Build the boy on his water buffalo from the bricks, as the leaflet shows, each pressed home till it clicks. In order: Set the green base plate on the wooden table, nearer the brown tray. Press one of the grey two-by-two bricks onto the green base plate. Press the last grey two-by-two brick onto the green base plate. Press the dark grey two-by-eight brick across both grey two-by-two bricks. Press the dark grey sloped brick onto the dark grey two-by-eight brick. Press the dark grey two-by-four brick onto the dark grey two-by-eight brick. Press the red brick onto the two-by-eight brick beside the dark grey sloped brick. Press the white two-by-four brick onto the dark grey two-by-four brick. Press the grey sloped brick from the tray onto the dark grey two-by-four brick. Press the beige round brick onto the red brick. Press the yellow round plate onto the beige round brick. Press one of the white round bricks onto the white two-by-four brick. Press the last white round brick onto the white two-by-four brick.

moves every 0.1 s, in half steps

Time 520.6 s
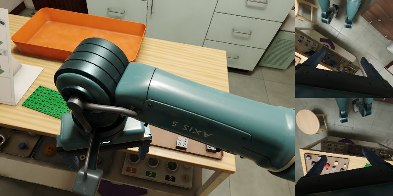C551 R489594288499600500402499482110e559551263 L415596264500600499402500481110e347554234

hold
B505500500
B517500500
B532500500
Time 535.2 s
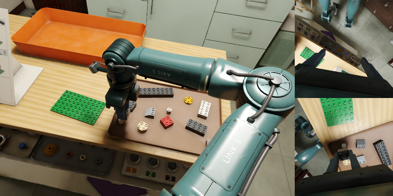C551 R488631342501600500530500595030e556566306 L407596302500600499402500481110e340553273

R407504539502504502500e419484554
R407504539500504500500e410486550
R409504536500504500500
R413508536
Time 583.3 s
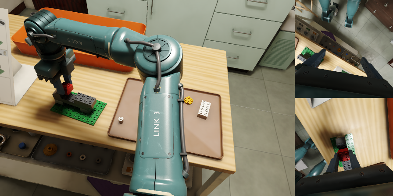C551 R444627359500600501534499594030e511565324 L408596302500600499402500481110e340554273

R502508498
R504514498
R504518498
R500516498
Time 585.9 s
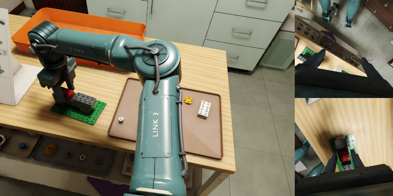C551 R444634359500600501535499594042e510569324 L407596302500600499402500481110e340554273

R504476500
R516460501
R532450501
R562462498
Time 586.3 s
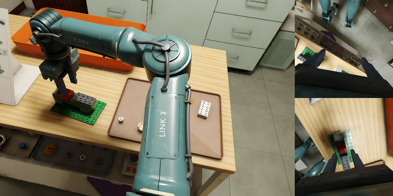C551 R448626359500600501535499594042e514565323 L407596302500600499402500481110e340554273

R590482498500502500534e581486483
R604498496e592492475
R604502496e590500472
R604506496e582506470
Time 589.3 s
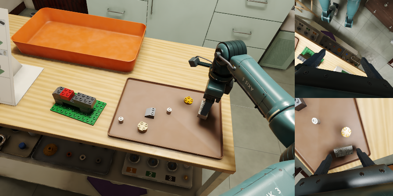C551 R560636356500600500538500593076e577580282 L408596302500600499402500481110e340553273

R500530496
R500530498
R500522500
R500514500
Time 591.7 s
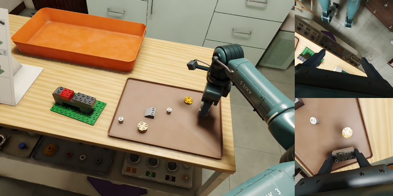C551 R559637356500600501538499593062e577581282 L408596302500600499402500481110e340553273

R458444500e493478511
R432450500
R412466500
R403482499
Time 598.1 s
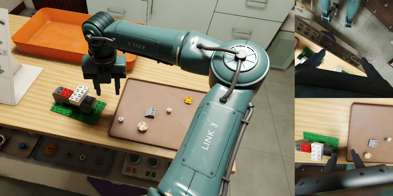C551 R480622353500600500600500503044e542558312 L408596302500600499402500481110e340554273

R540508496500558500500
R542508496500558500500
R542508498500558500500
R540508496500558500500
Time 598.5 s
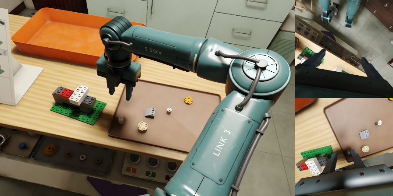C551 R489624352500600500591500459044e549559308 L408596302500600499402500481110e340554273

R540508496500558500500e524500482
R540508496500558500500e524498480
R540508496498558500500e522500482
R542510498498558500500e527514483
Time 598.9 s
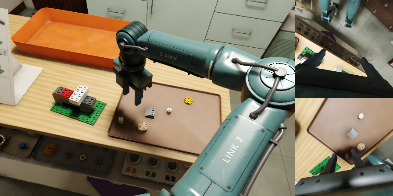C551 R498626351500600500564500423044e555559304 L408596302500600499402500481110e340554273

R542510498500558498500e531524483
R540512496500558498500
R538512497500558500500
R536518497500558500500e524520482
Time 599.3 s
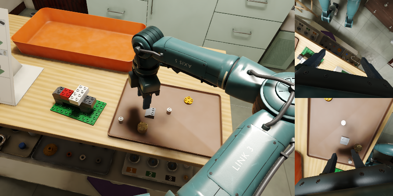C551 R507629351500600500524500403044e561564299 L407596302500600499402500481110e340553273

R532522497500556500500e523528486
R524524500500550500500
R514524501500540500500
R506520499500528498500
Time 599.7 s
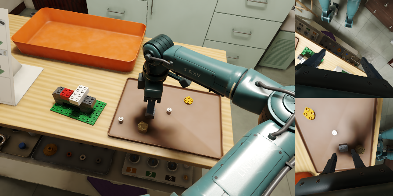C551 R512633351499600500490500400044e565568297 L408596302500600499402500481110e340554273

R502512498500518498500
hold
R500502500
hold
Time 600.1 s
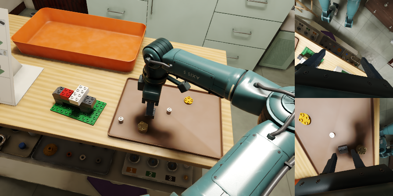C551 R513635350500600500479500402044e565569297 L408596302500600499402500481110e340554273

hold
hold
R502504500
R502508502
R502518502502500500500
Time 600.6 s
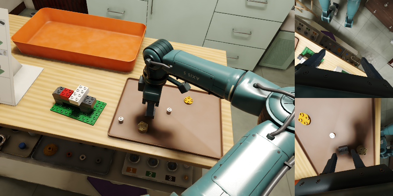C551 R513637351500600500479500402044e565569297 L408596302500600499402500481110e340554273

R504526502
R504528500
R500528500
R500522500
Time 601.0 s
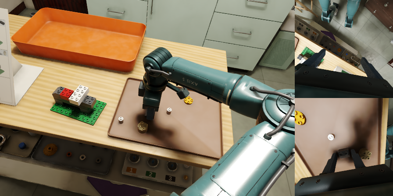C551 R514643351500600501479501402044e565571298 L408596302500600499402500481110e340554273

R500512500
hold
R500502500
R500500500500500500460
R500500500500500500460
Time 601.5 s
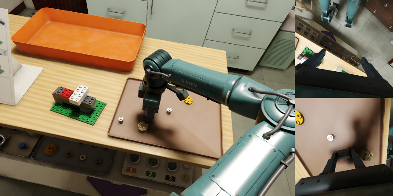C551 R514644351500600501479501402044e565571298 L408596302500600499402500481110e340554273

R500500500500500500460
R500500500500500500466
hold
hold
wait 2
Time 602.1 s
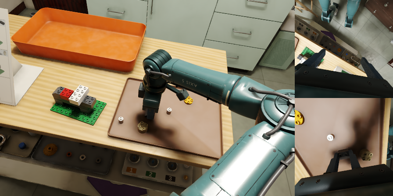C551 R514644351500600501479501402030e565571298 L408596302500600499402500481110e340554273

R500490500
R500476500500498500500
R498460500500488500500
R496452500500474500500
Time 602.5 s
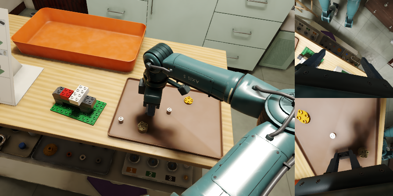C551 R513637351500600501486501401030e565570298 L408596302500600499402500481110e340554273

R492454501500460500500
R488460501500448500500e492482503
R482466502500442500500
R476472500500440500500
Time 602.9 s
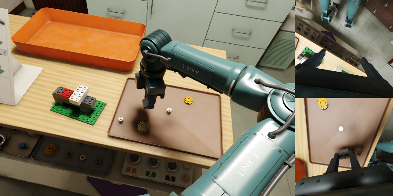C551 R510629351500600501525501403030e564567298 L407596302500600499402500481110e340553273

R472476501500440500500
R468480501500440500500
R464484501500440500500
R464488501500442500500
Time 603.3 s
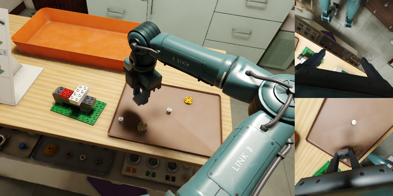C551 R503625351500600501566501425030e560565301 L407596302500600499402500481110e340553273

R464492501500442500500e476488518
R462492501500440500500
R462490501500440500500
R462490501500440500500
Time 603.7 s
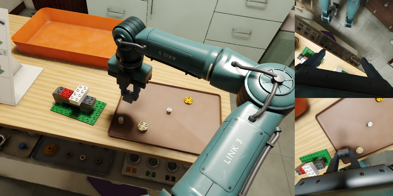C551 R494623351500600501592500462030e555563305 L407596302500600499402500481110e340554273

R462492501500440500500
R462492501500440500500
R464490501500442500500
R464490501500442500500e475492514
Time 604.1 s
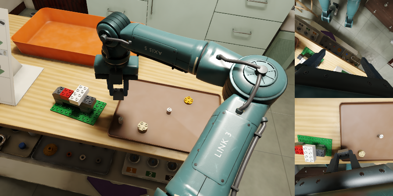C551 R486621352500600501600500506030e549563309 L408596302500600499402500481110e340554273

R464490501500440500500e473492515
R464492501500440500500e475496514
R462492501500442502500e471498517
R462490501500442502500
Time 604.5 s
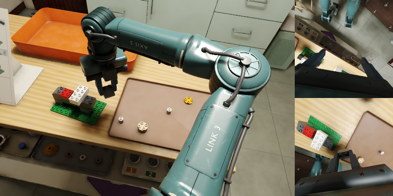C551 R478619352499600501587500550030e543562313 L408596302500600499402500481110e340553273

R462492501500440500500
R462492503500440500500
R462494501500440500500
R464498501500444500500
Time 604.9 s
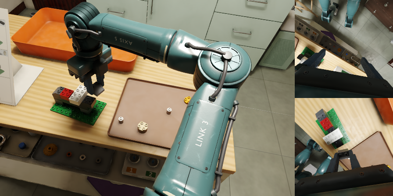C551 R469617352500600500556500583030e537562316 L407596302500600499402500481110e340554273

R464508501500452500500
R464516501500462502500
R476522500500478502500
R490522501502492500500
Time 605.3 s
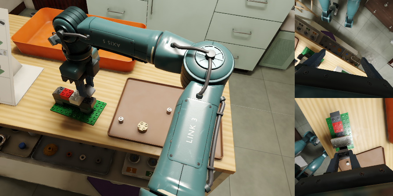C551 R463621353499600500535500594030e531564319 L407596302500600499402500481110e340554273

R498514500
hold
R500500500
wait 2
R500504500
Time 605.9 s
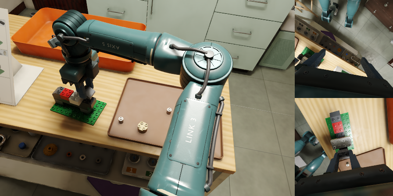C551 R463622353499600501534499594030e531565319 L407596302500600499402500481110e340554273

R502510500
R504514500
R502516500
R500516500e498500500
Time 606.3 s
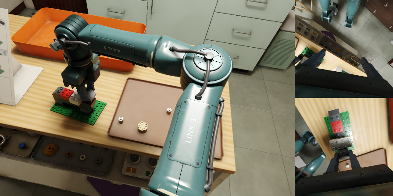C551 R463625353499600501534499594030e531566320 L408596302500600499402500481110e340554273

R498514500
R496508500
R496508500
R496508500
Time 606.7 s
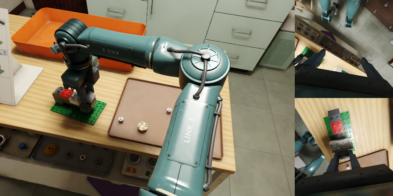C551 R463627353499600501534499594030e531566320 L408596302500600499402500481110e340554273

R498506498
R500504498
R500506500
R500510500
R500514500
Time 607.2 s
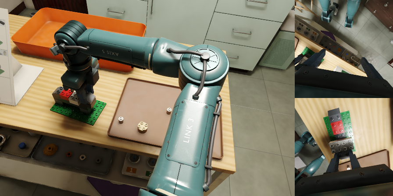C551 R462628352499600501535499594030e531567320 L408596302500600500402500481110e340554273

R500522500498500500500
R500526500
hold
hold
hold
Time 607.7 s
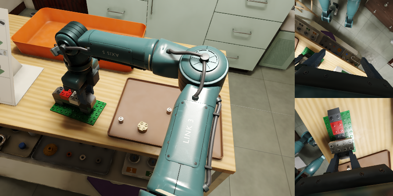C551 R462629353499600501535500594030e530567320 L408596302500600500402500481110e340554273

R500512500500500500500
R500502500500500500512
R500500500
R500498500
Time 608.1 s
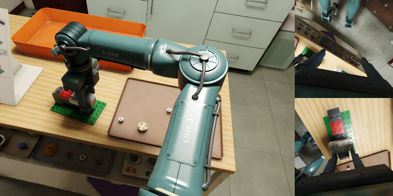C551 R462629353499600501535500594042e531568320 L407596302500600499402500481110e340554273

hold
hold
hold
R500492500
R502480500
